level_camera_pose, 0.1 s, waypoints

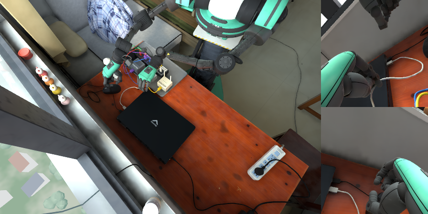R -271 742 465, 1 97 -23, -86 -10 -49, 5, tips 18 33 107, 18 61 108, 6 44 74, -10 40 66, -22 39 59. L -138 803 486, -27 89 -36, 53 45 71, 0, tips 14 -63 113, 21 -42 121, 4 -48 123, -13 -54 122, -28 -55 110. Base. Camera 878, -3 91 41, 100 3 0
R432686366501597477414490451005t500500500i500500500m500500500r500500500l500500500 L466701371473589464553545571000t500500500i500500500m500500500r500500500l500500500 B500500500

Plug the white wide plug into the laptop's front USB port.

R432685366502597477414490451005l501500500 L469692367474589463554545571014t501530511i502481504m499487502r500492500l501492499 B500500501
